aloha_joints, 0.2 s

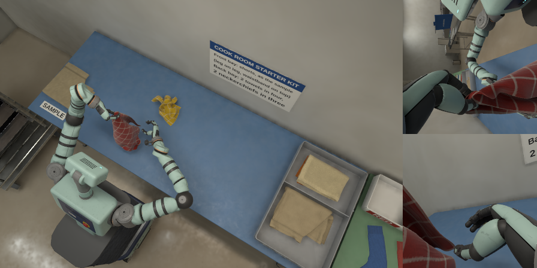R joints 102 73 -69 114 74 -22 112, 599 -26 168, -4 93 -38, 100 6 4, 37, tips 13 15 104, 18 64 105, 3 64 105. L joints 127 39 -19 67 151 -130 -15, 522 30 412, 51 -35 -79, 57 82 0, 0, tips 11 -36 104, 18 -40 105, 3 -37 105. Torso joints 88. Base. Camera 261 -645 1707, 28 20 -94, 52 -86 -2
[2.225, 0.687, -0.334, 1.163, 2.633, -2.260, -0.258, 0.00, 0.011, -0.036, 0.104, 0.018, -0.040, 0.105, 0.003, -0.037, 0.105, 1.787, 1.281, -1.212, 1.985, 1.286, -0.384, 1.959, 0.45, 0.013, 0.015, 0.104, 0.018, 0.064, 0.105, 0.003, 0.064, 0.105, 0.088, 0.000, 0.000, 0.000]

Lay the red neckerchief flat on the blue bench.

[2.225, 0.687, -0.334, 1.162, 2.635, -2.261, -0.258, 0.00, 0.017, -0.069, 0.083, 0.014, -0.016, 0.090, 0.005, -0.026, 0.098, 1.769, 1.253, -1.183, 1.994, 1.226, -0.421, 2.028, 0.45, 0.013, 0.015, 0.104, 0.018, 0.064, 0.105, 0.003, 0.064, 0.105, 0.088, 0.000, 0.000, 0.000]
